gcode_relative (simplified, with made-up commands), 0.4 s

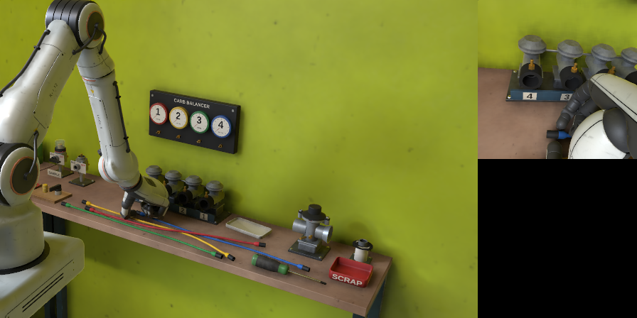R 656 -14 1, 24 32 -92, 82 -58 1, 11, tips 25 44 154, 25 90 157, 9 62 105, -14 57 93, -31 56 85. Base. Camera -766 -673 724, 92 23 -32, 27 -96 7

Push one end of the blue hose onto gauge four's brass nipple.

G91 G1 X0.0 Y0.0 Z0.0 A0.0 B0.0 C0.0 S2.9
M100 (thumb) 0.1 5.4 -0.4
M100 (index) 1.3 -6.9 -0.1
